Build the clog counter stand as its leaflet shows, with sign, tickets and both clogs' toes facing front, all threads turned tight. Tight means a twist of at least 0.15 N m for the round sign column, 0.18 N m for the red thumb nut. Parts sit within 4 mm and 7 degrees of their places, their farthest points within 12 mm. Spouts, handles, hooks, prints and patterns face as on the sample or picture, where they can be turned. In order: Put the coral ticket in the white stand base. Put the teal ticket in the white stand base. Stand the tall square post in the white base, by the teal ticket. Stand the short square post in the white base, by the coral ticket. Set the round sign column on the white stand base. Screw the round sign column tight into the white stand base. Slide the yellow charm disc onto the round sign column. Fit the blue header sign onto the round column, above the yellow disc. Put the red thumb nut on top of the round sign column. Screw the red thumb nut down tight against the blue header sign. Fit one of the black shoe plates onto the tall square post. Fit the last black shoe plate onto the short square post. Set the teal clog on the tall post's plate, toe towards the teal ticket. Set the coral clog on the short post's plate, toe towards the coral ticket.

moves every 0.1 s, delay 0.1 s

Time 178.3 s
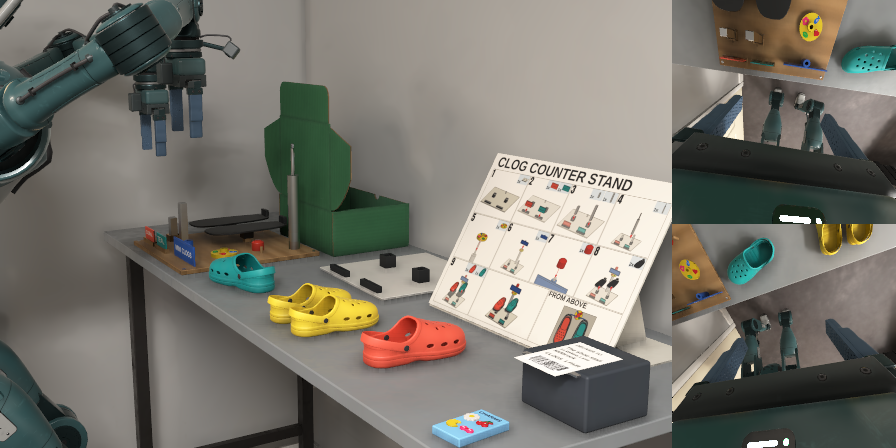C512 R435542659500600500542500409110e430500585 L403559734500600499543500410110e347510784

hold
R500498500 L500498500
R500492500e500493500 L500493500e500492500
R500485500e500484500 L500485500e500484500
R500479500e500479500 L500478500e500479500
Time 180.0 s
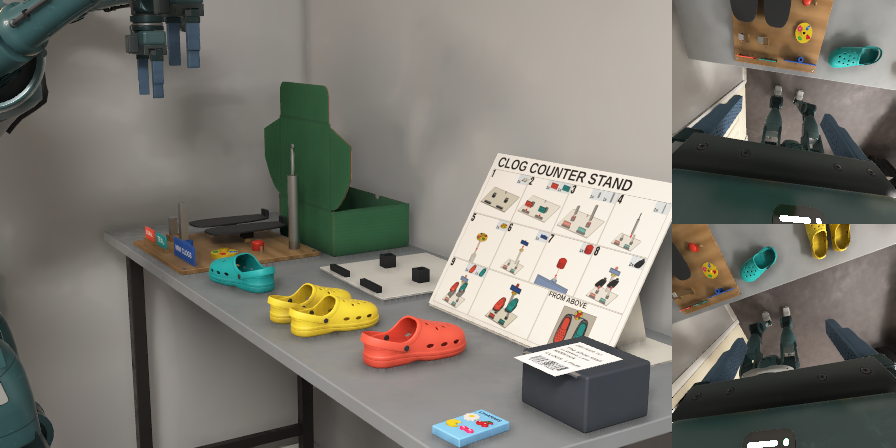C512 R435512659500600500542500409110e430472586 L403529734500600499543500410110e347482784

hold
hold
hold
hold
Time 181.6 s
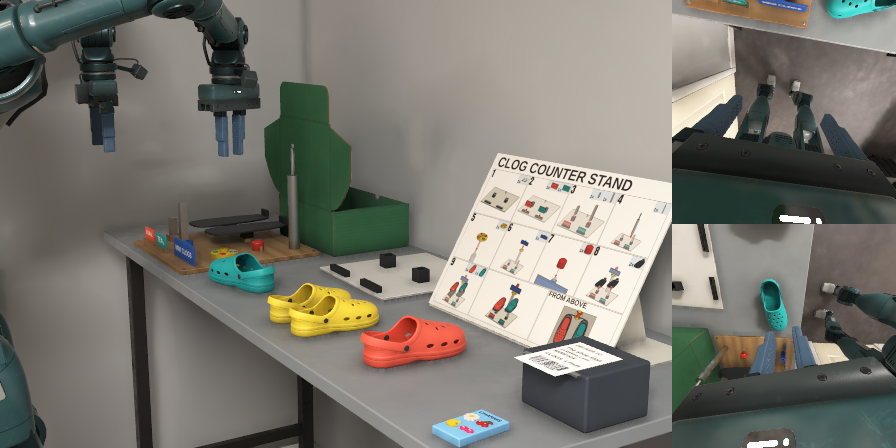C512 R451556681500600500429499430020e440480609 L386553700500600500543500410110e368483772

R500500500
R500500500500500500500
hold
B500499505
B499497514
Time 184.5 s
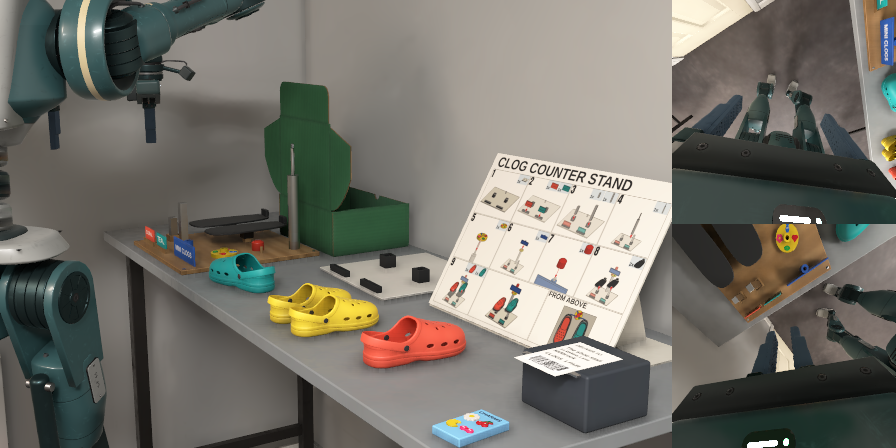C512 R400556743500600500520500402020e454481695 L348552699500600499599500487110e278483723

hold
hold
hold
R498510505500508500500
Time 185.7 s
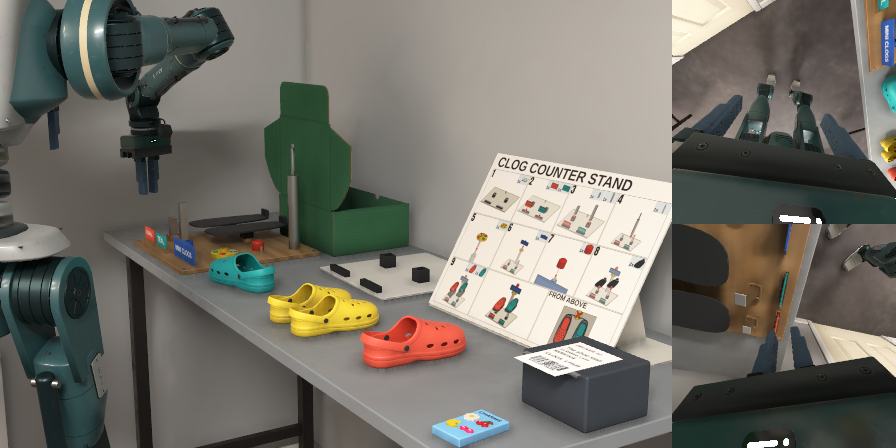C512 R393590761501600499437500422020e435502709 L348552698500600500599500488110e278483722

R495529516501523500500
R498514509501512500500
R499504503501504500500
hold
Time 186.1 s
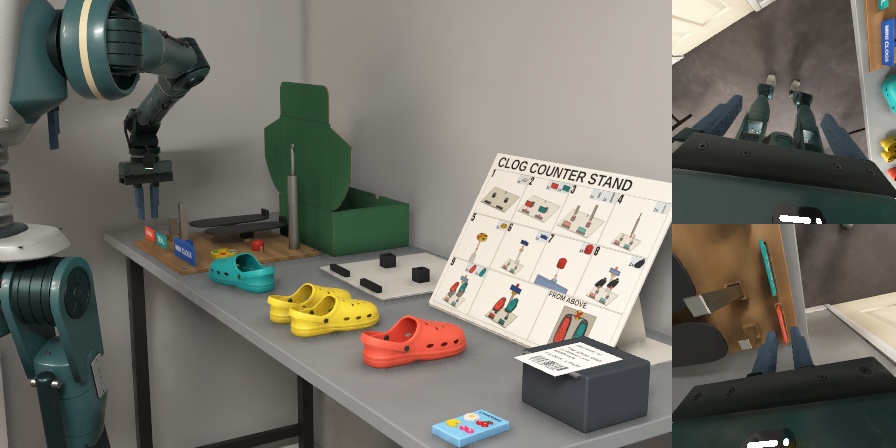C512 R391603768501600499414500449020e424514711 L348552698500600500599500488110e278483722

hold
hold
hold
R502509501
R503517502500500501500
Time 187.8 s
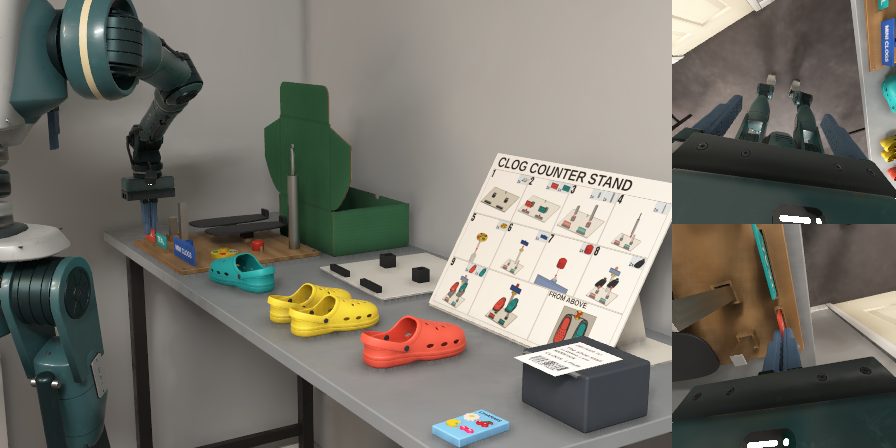C512 R392612769500600500414500449002e421521710 L348552698500600499599500488110e278483722

R501468500e512471503
R506451500e520460501
R513443497
R530445496
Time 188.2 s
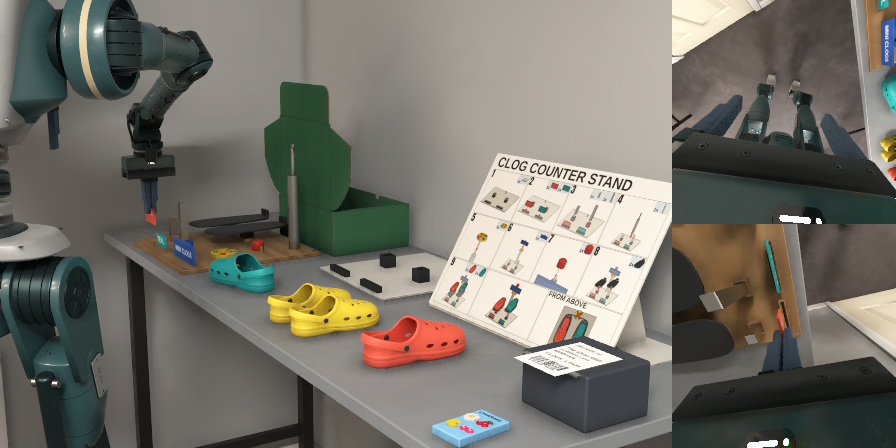C512 R393597769500600500414500449002e426510711 L348552698500600499599500488110e278483722

R546455494
R559471492
R566484490
R567492486500501500500
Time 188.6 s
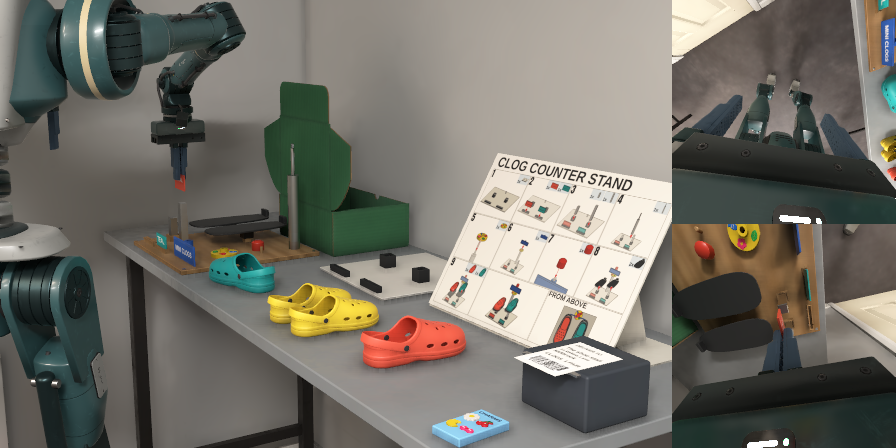C512 R414580766499600500414499449002e443497705 L348552698500600499599500488110e278483722

R566493481
R561493471e540491467
R556493462
R553493455500501499500e542498452
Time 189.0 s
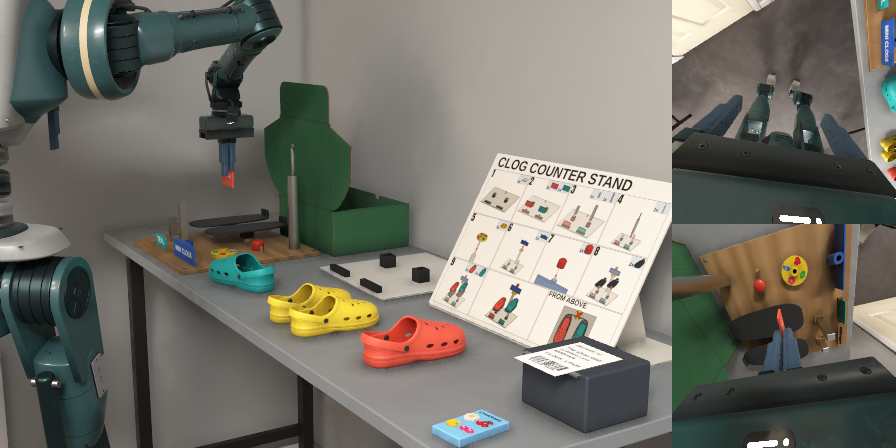C512 R442577757499600501413500450002e462494693 L348552698500600499599500488110e278483722

R551494453e539503447
R551498453499501500500
R550504454
R548515456e521517450
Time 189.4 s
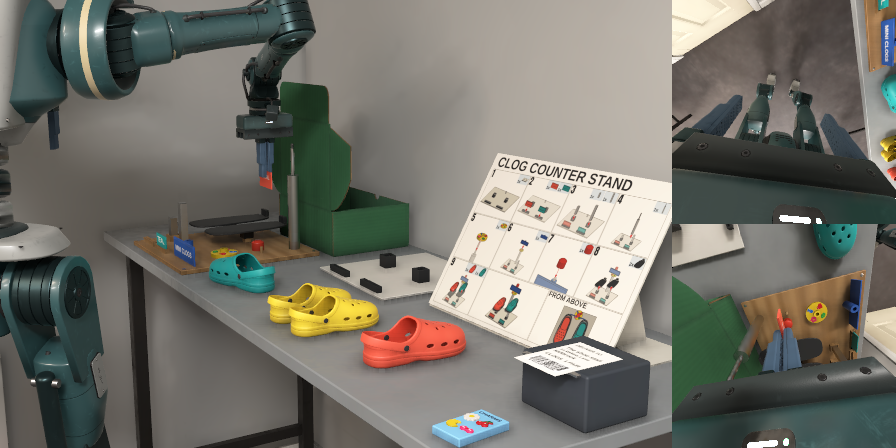C512 R464575737500600500413500451002e479494671 L348552698500600499599500488110e278483722

R547525457500501500500e515517456
R546533458e511516462
R543536461e507514469
R541540463e503513475
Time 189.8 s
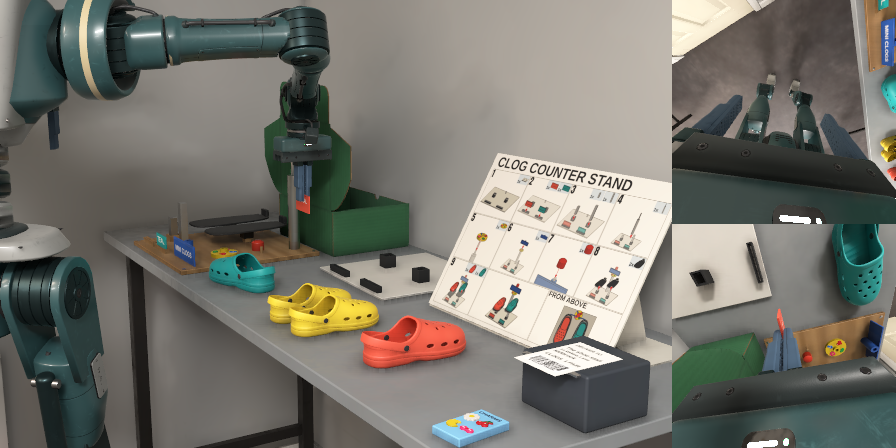C512 R484586719499600500412499452002e486500652 L348552698500600500599500488110e278483722

R538541465500501500500
R530535472
R522527480
R511515490500500499500
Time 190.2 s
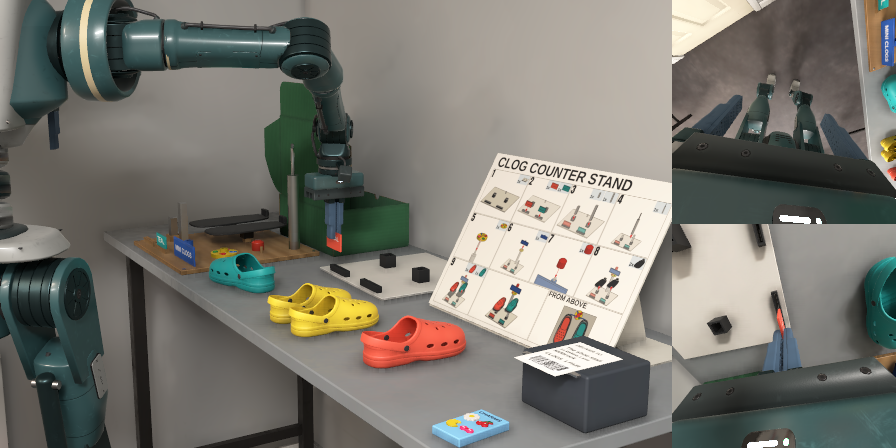C512 R499602705499600500412499453002e488505644 L348552698500600500599500488110e278483722

hold
R500499501
hold
hold
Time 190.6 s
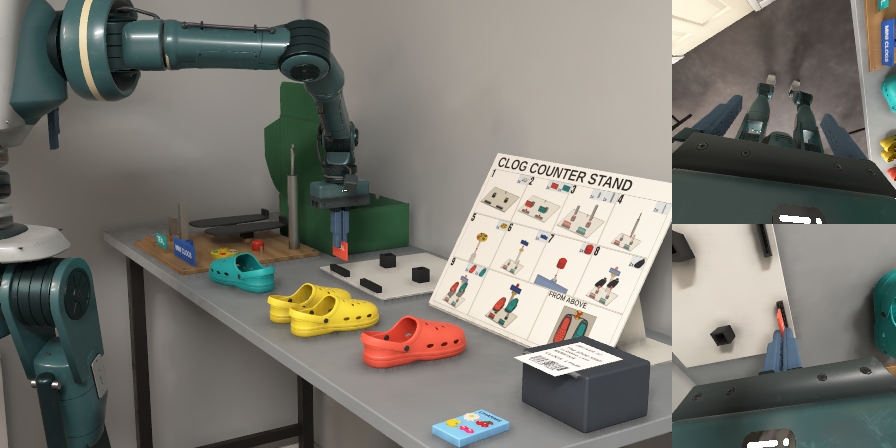C512 R501604704500600500412500453002e487506644 L348552698500600500599500488110e278483722

hold
R500504500
R499509500
R499511499
R500510499
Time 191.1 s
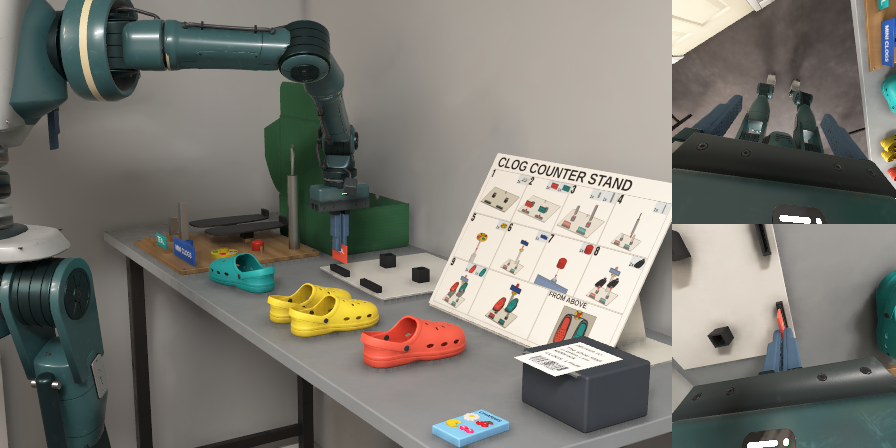C512 R501607704500600500412500453002e487506645 L348552698500600499599500488110e278483722

R500509500
R500510500
R500510500
R500509500
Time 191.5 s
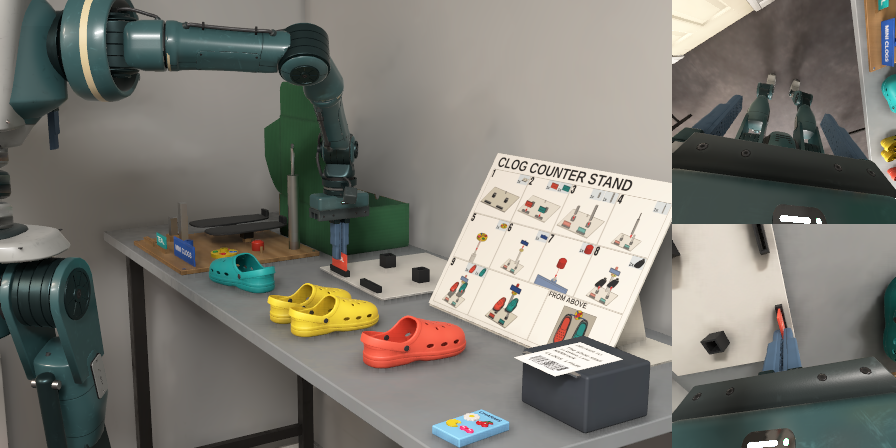C512 R501611704500600500412500453002e487508647 L348552698500600499599500488110e278483722

R500506500
hold
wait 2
R500501500
hold
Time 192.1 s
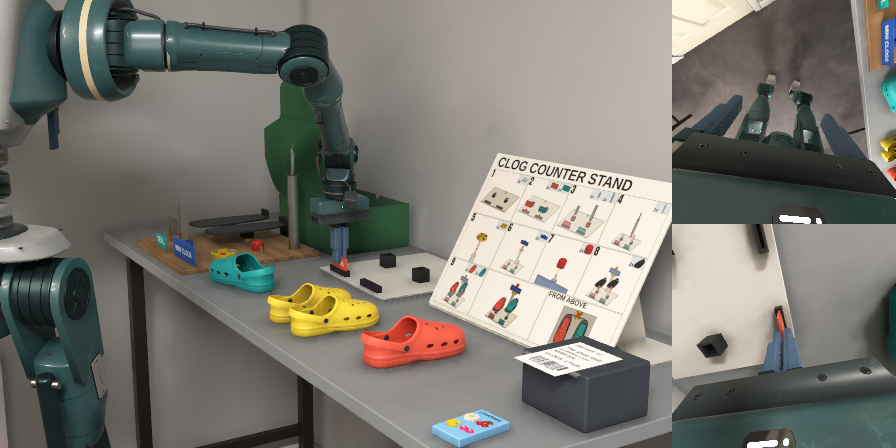C512 R501612704500600500412500453002e487508649 L348552698500600499599500488110e278483722

hold
hold
R500500500
hold
hold
hold
R500500500500500500516
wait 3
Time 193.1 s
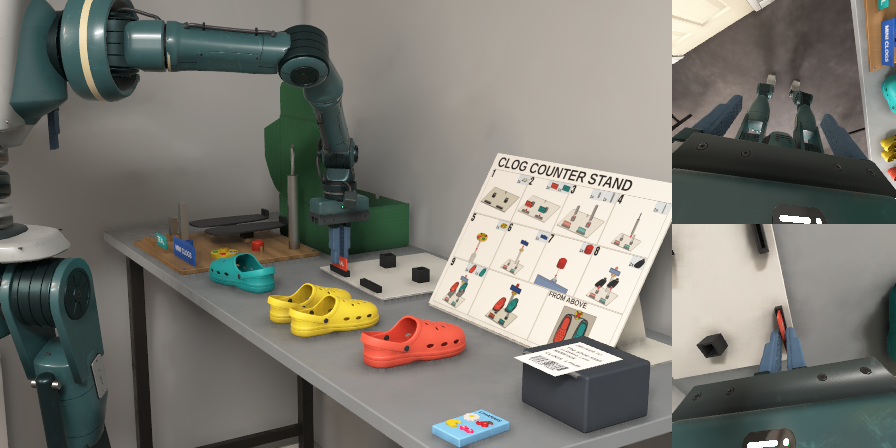C512 R501612704500600500412500453013e487508649 L348552698500600499599500488110e278483722

hold
hold
hold
hold
R498487501
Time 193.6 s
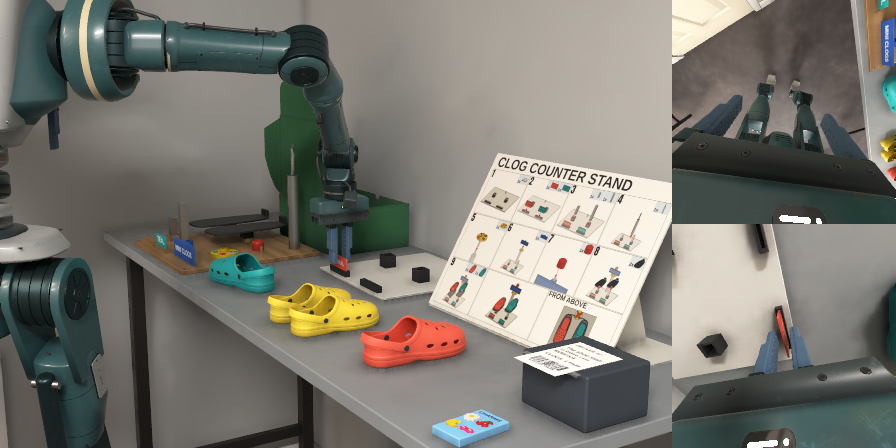C512 R501612704500600500412500453018e487508649 L348552698500600499599500488110e278483722

R494474503
R476471512
R456476522500500500503
R443486528
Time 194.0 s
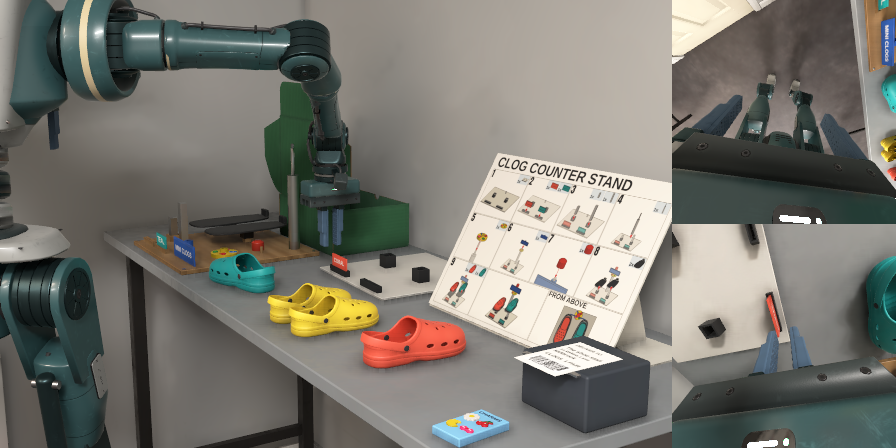C512 R494603707500600500412500453018e487506645 L348552698500600500599500488110e278483722

R439494531500499500500
R438499531
R438499531
R438499531
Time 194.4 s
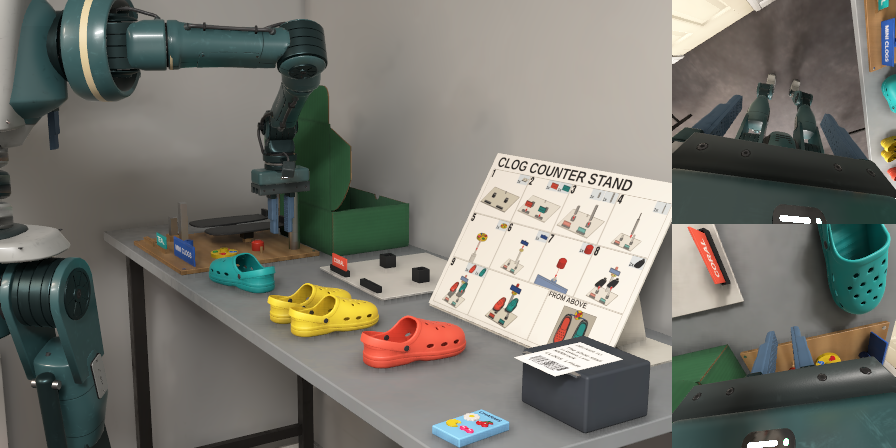C512 R467600720500600500412500452021e485506656 L348552698500600499599500488110e278483722

R438499531500499501500
R439500531
R439500531500499500500
R438499531
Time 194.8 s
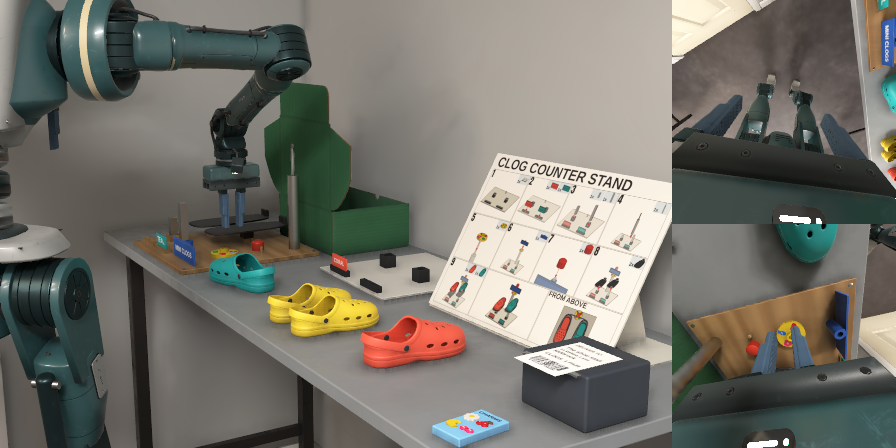C512 R441600733500600500413500451021e477508675 L348552698500600500599500488110e278483722

R439499531e463505544
R440500531e458504543
R443502530500499500500
R454506524
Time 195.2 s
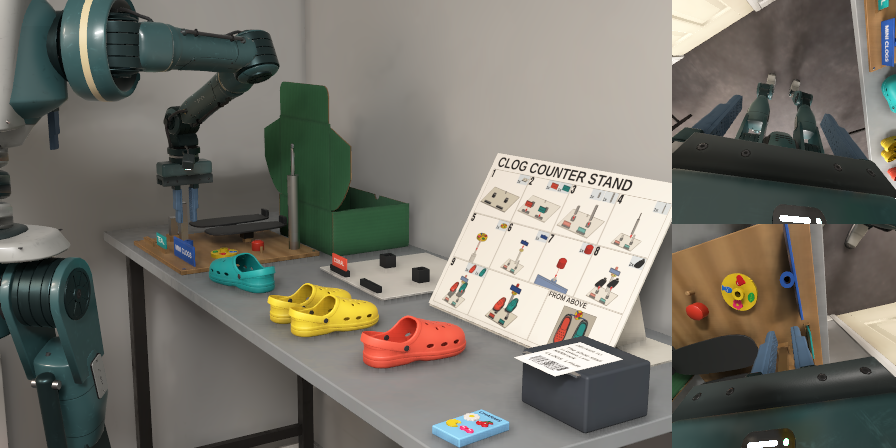C512 R414600746500600500413500451021e461510694 L348553698500600499599500488110e278483722

R467509517
R483508508
hold
hold
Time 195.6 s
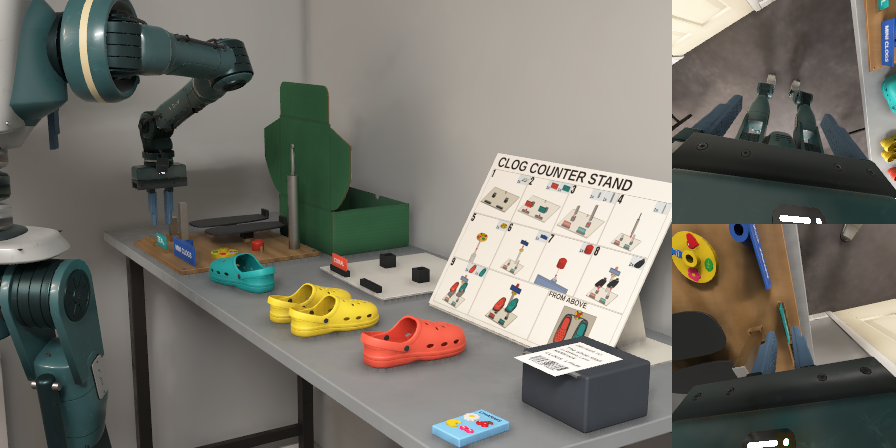C512 R402603752500600500413500450021e447514703 L348552698500600499599500488110e278483722

hold
hold
R500504500
R500509499501499501500
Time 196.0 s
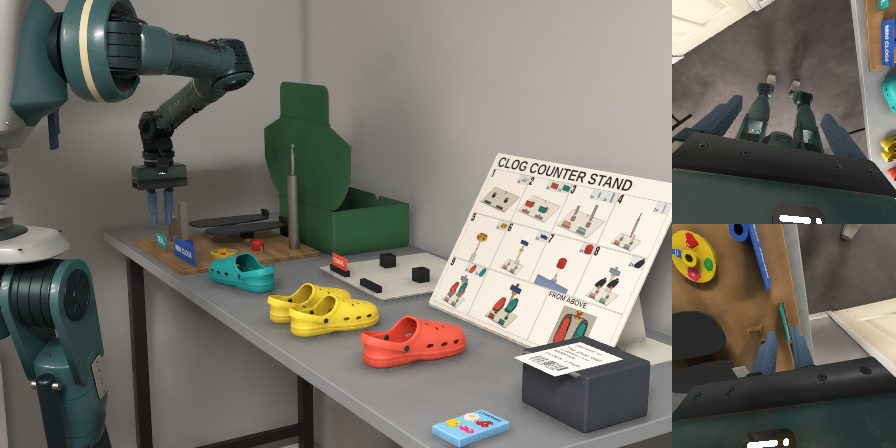C512 R402603752500600500413500450021e448514703 L348552698500600499599500488110e278483722

R499516498
R500519499
R499517500
R500512500
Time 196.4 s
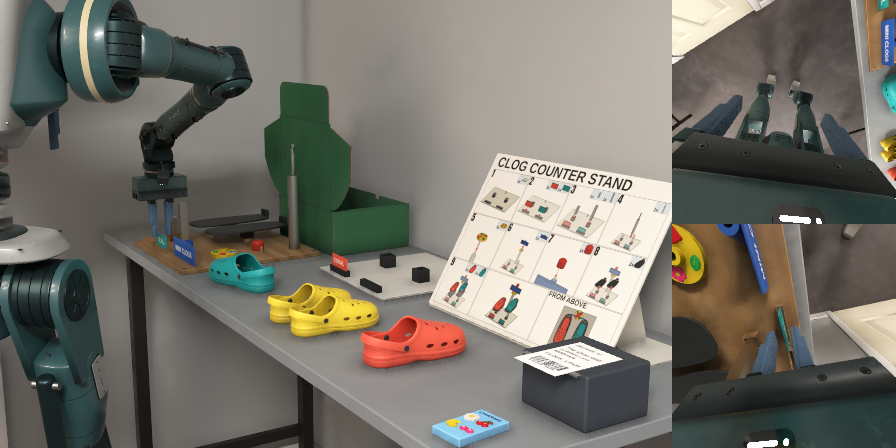C512 R402610752499600501414500449021e447517703 L348552698500600499599500488110e278483722

R500506500
hold
hold
R500500500500500500479
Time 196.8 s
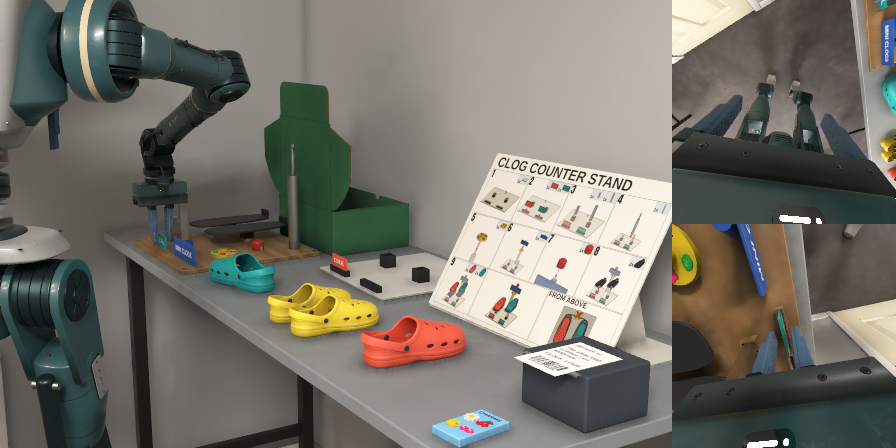C512 R402612751499600501414500449021e446519703 L348552698500600499599500488110e278483722

hold
hold
hold
hold
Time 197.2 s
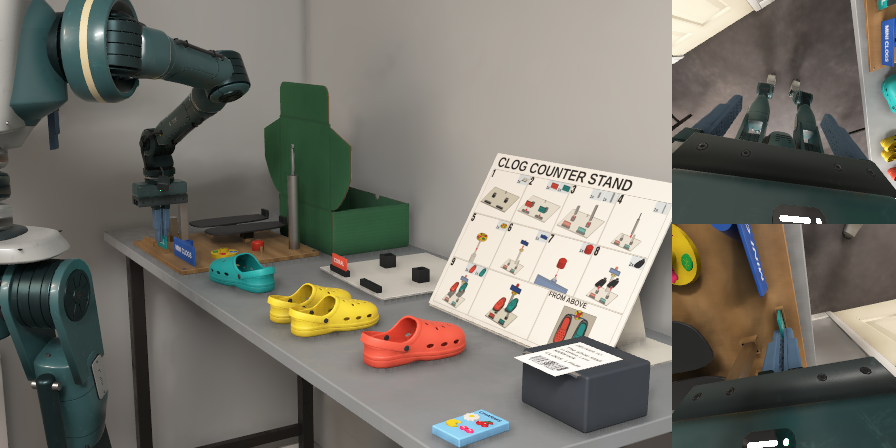C512 R402612751499600501414500449002e446519703 L348552698500600499599500488110e278483722

hold
R502485499
R506469496
R520461486
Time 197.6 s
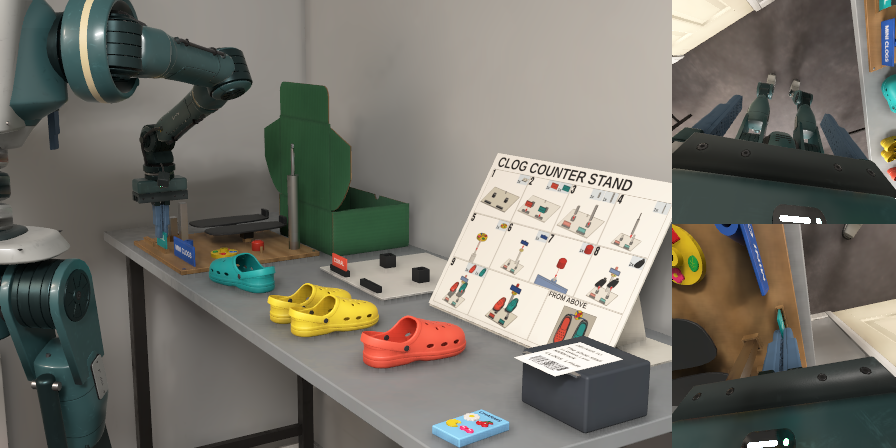C512 R402608751499600501414500449002e447518702 L348552699500600499599500488110e278483722

R535462475
R549473467499501500500
R556485462e545484457
R558494460e541488453
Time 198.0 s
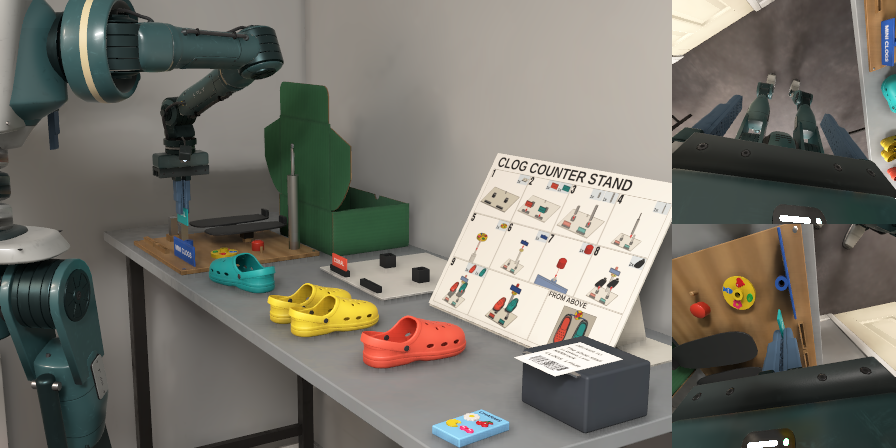C512 R419594740499600501413500450002e463508692 L348552698500600499599500488110e278483722

R558498459e537493448
R558499459e533498443
R559499460500501500500e528496441
R559500461
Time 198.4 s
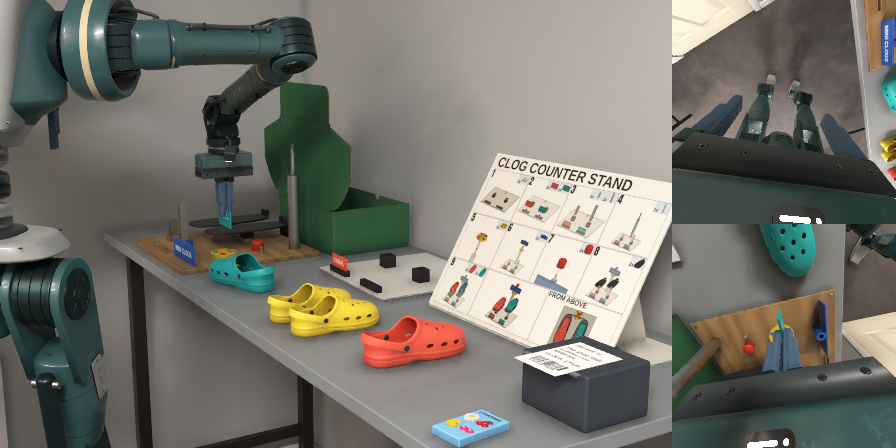C512 R444593723499600501413500450002e480504670 L348552698500600499599500488110e278483722

R558500461
R558501460
R558502461500501499500
R559503461
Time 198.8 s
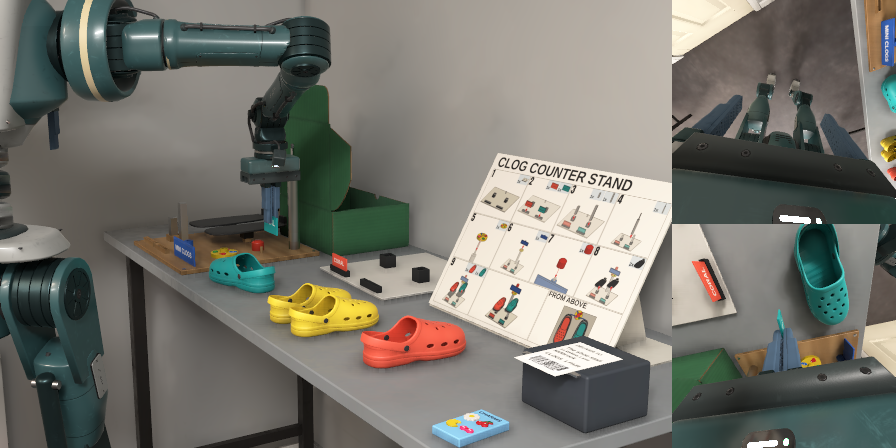C512 R470593707499600501413500451002e488504644 L348552698500600499599500488110e278483722

R558503461
R558503461
R558504461500501500500
R556511463e495503481
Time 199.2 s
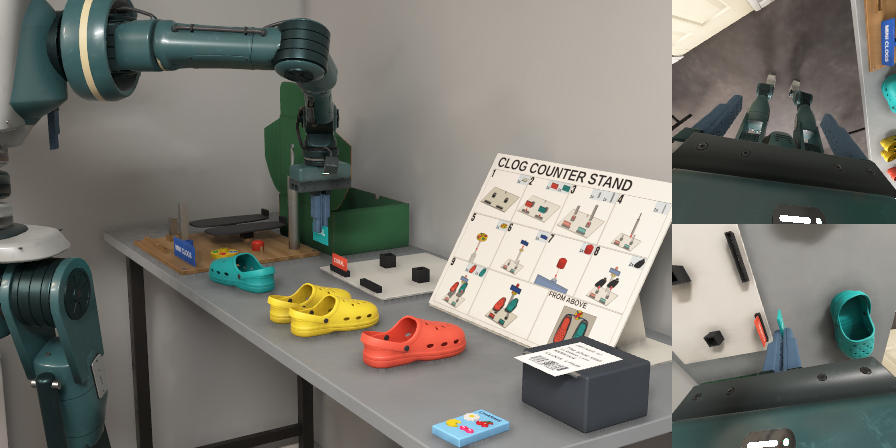C512 R495594690499600501412500452002e487505625 L348552698500600499599500488110e278483722

R551519466e498503491
R539524475500500499500
R526524482
R513515492
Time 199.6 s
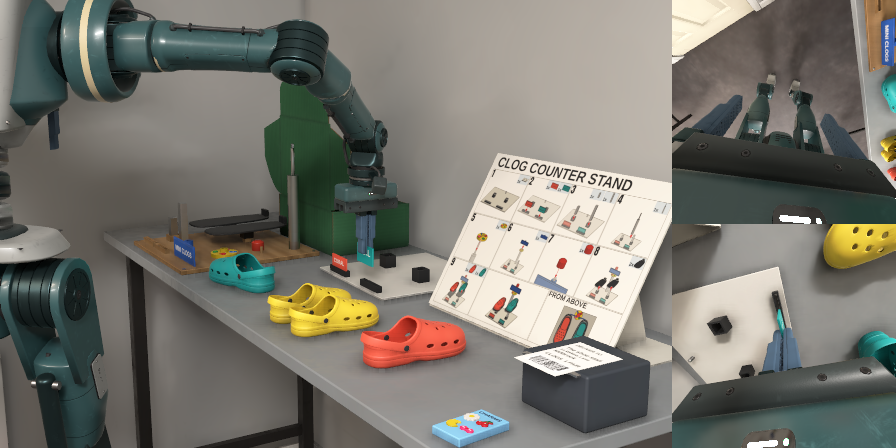C512 R515602677499600501412500453002e486506620 L348552698500600499599500488110e278483722

hold
hold
hold
hold
R498503499499501499500
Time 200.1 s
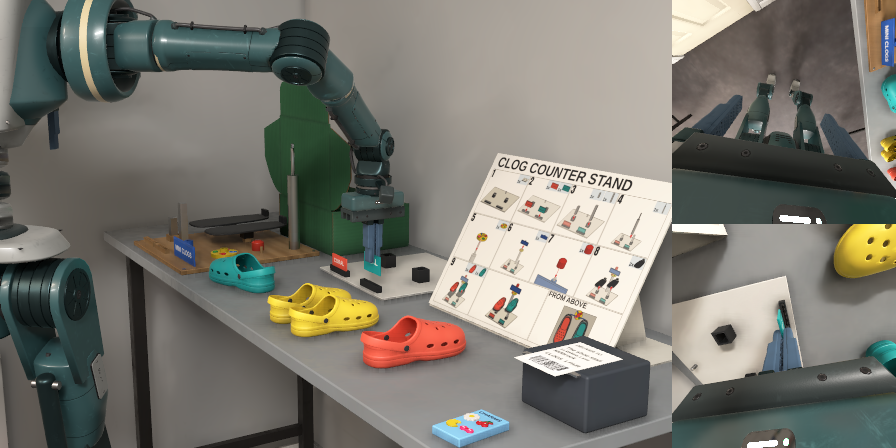C512 R517605676500600501412500452002e487506622 L348552698500600500599500488110e278483722

R497507498
R497509498
R499509499
R500509499499500500500
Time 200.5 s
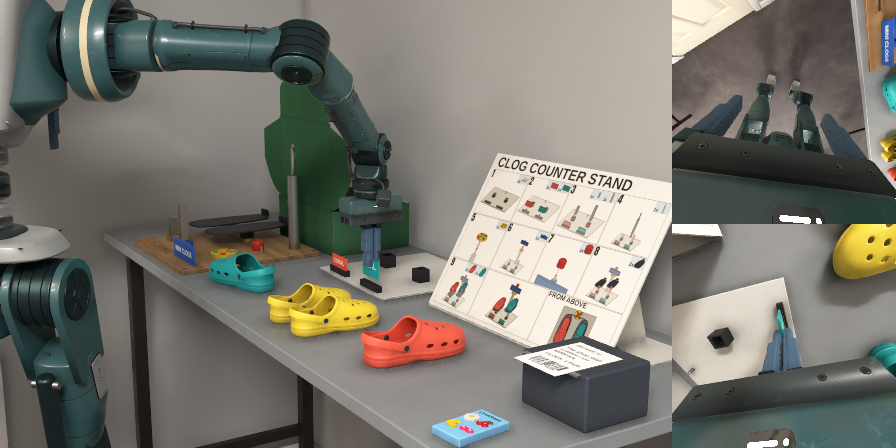C512 R516607675501600500412500453002e487506623 L348552698500600499599500488110e278483722

R500509500
R500510500
R500509500
R500506500
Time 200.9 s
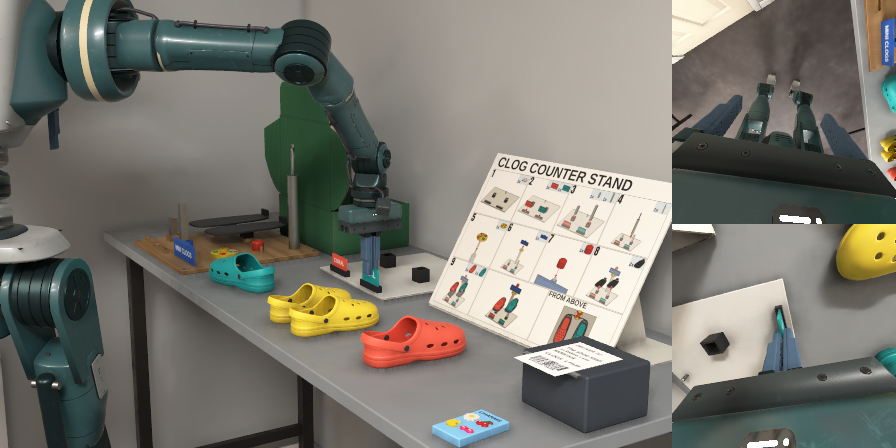C512 R516611675501600499412500453002e488506627 L348552698500600499599500488110e278483722

R500502500
hold
hold
R500500500500500500500
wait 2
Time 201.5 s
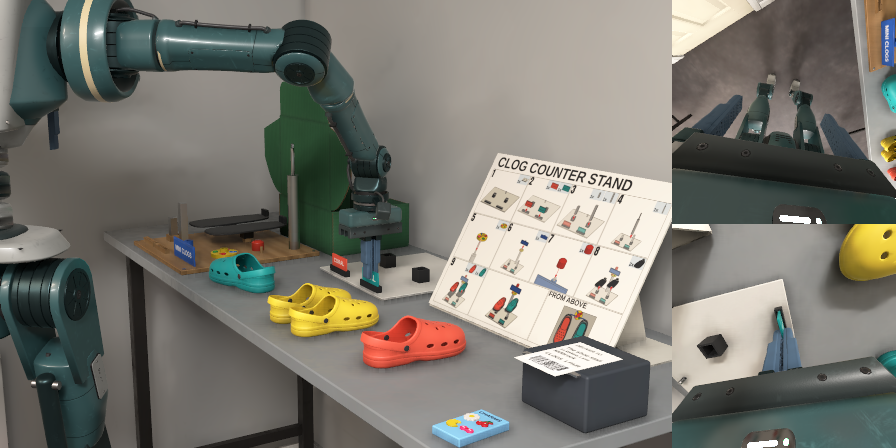C512 R516612675500600499412500453002e488507628 L348552698500600499599500488110e278483722

hold
R500500500500500500516
hold
hold
hold
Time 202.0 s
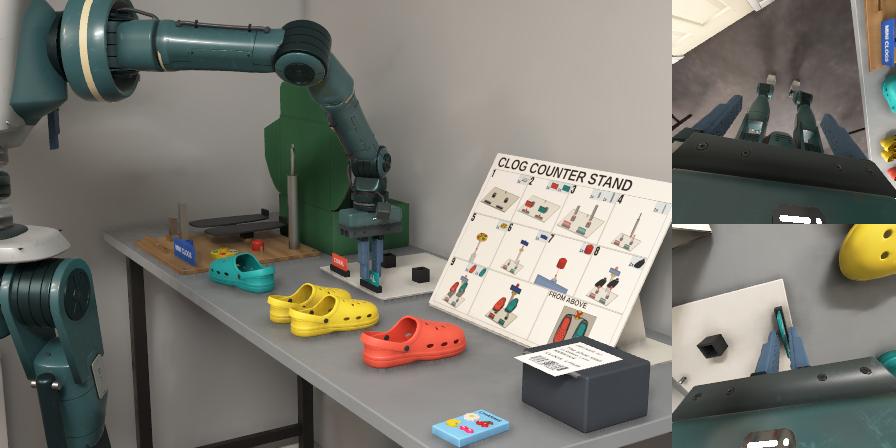C512 R516612675500600499412500453018e488507628 L348552698500600499599500488110e278483722

hold
hold
R499487501
R495474504
R480470517
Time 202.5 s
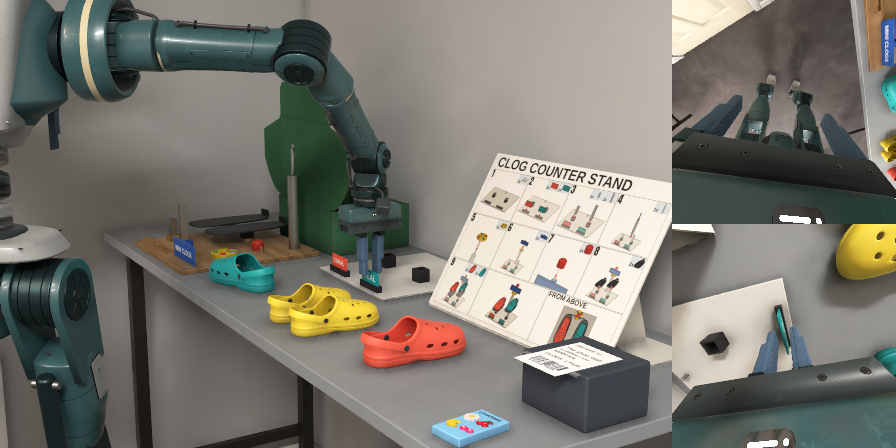C512 R515609676501600499412500453018e487506626 L348552699500600499599500488110e278483722

R464474530500500501516
R455482540500499501500
R451489543
R449493543
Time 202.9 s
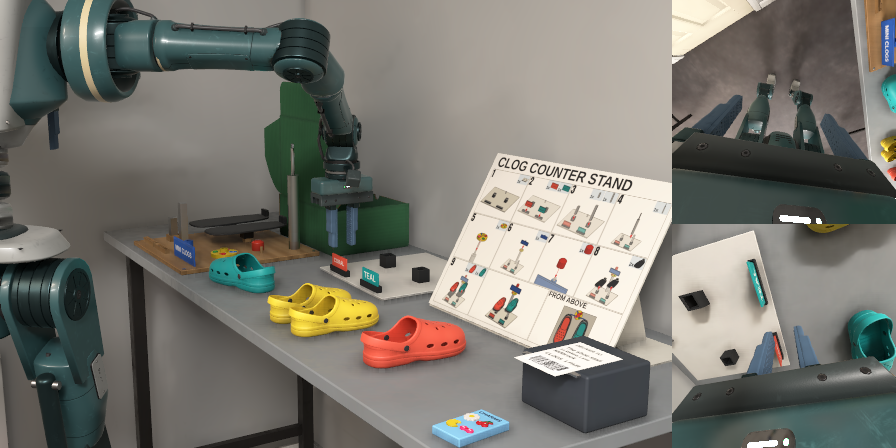C512 R500599689500600500412500452033e487506624 L348552698500600499599500488110e278483722

R449494543
R449494544500499500500
R450493544
R449493543
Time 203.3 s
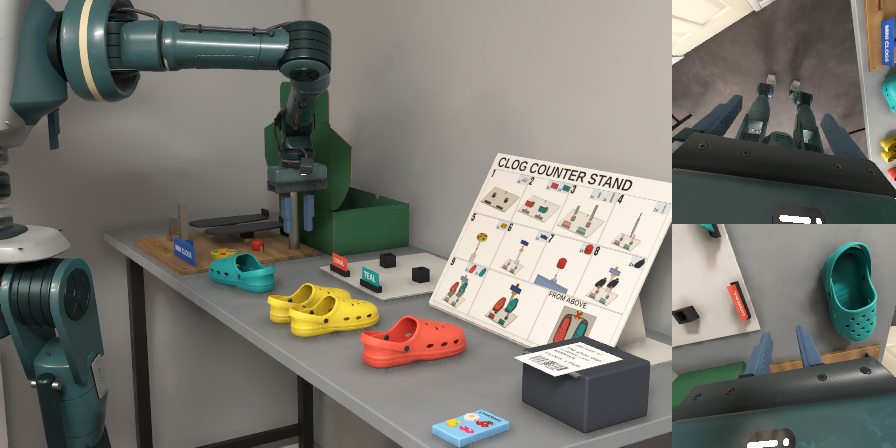C512 R477596707500600500413500452034e488506640 L348552698500600500599500488110e278483722

R450493543
R450494543e487499551
R450494543500499500500e482499553
R450493544e477499553
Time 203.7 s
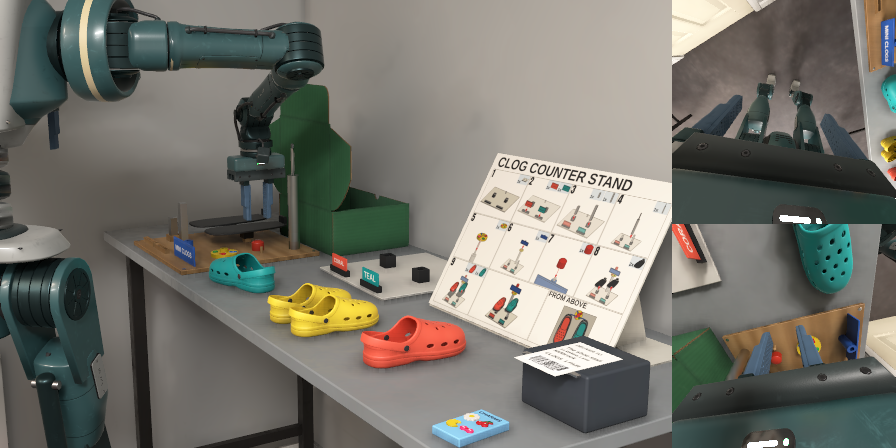C512 R455594726500600500413500451034e484507661 L348552698500600500599500488110e278483722

R450493544e473501551
R450493544e469502548
R450493543500499500500e465503545
R450493543e459502545
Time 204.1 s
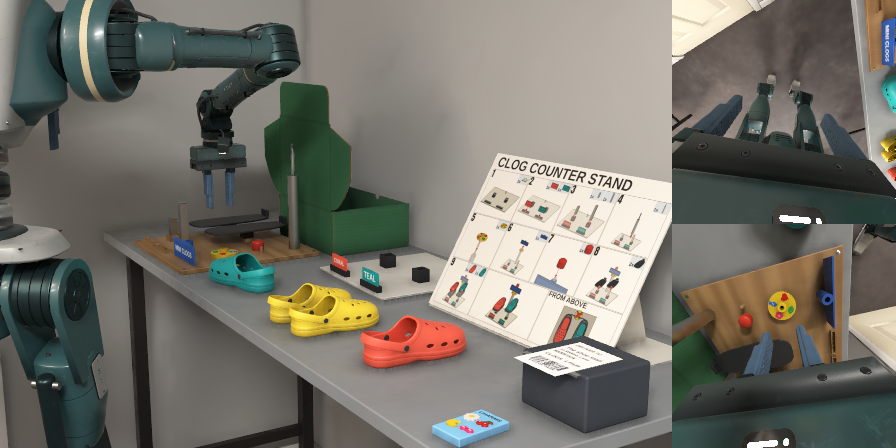C512 R433591744500600500413500451034e472507683 L348552698500600500599500488110e278483722

R453494541
R461495534
R472496524501499501500
R486498512
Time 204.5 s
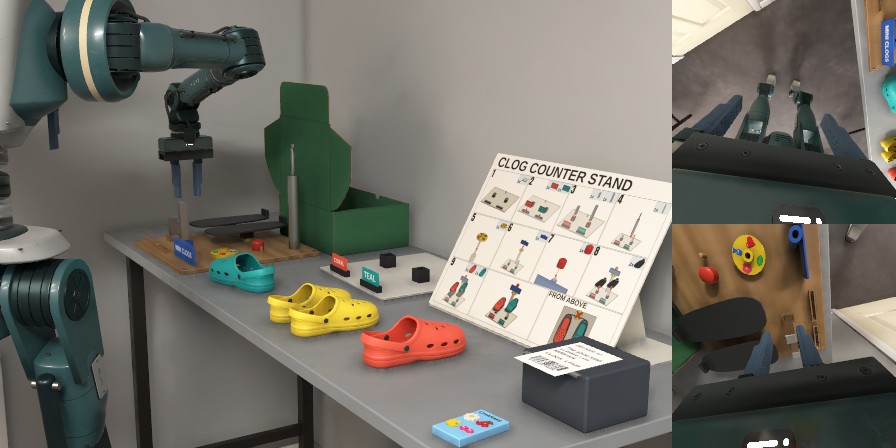C512 R414588760500600499413500450034e454508699 L348552699500600499599500488110e278483722

R495499504
hold
hold
R501507500
R501514500500501499500
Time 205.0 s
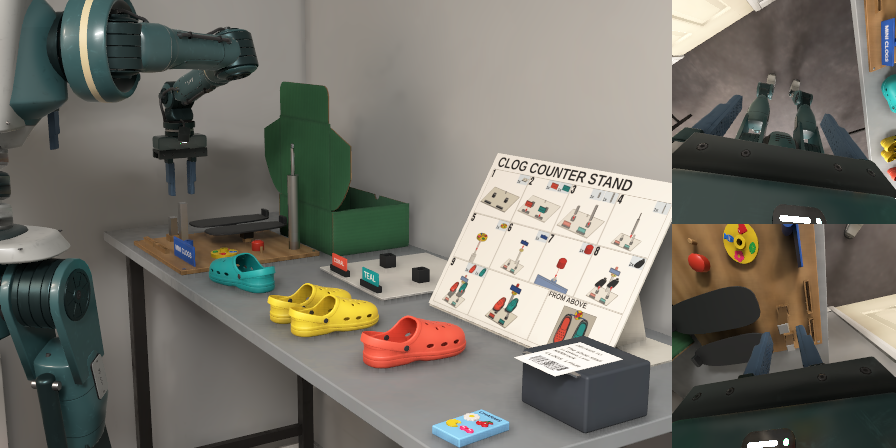C512 R412588762500600500414500450034e450509702 L348552698500600499599500488110e278483722

R501521500
R500525501
R501523500
R500517500
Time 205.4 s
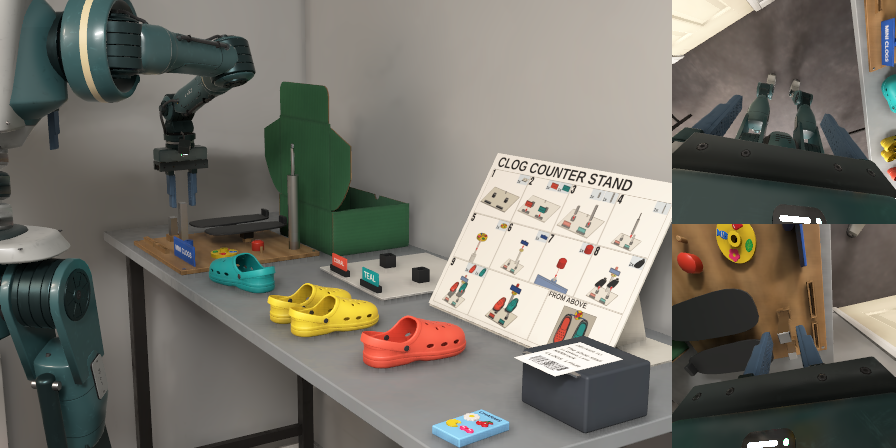C512 R412596762501600500413500450034e448513702 L348552698500600499599500488110e278483722

R500508500
hold
R500500500
R500500500500500500466
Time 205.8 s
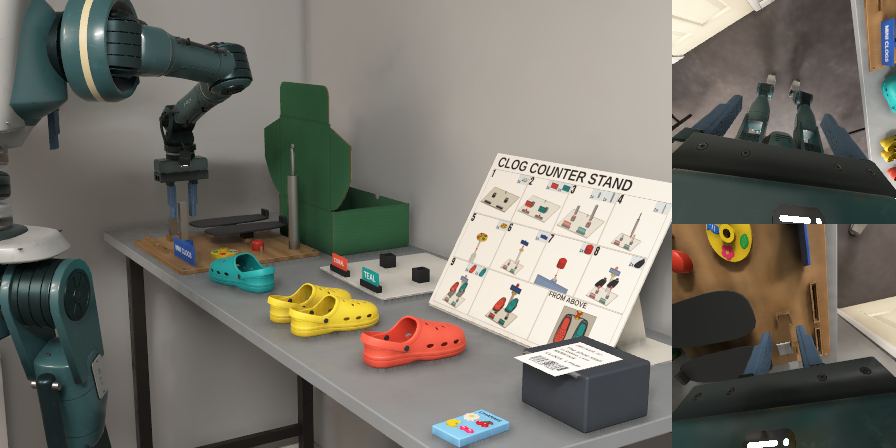C512 R412601762501600500413500450034e447516703 L348552698500600499599500488110e278483722

hold
hold
hold
hold
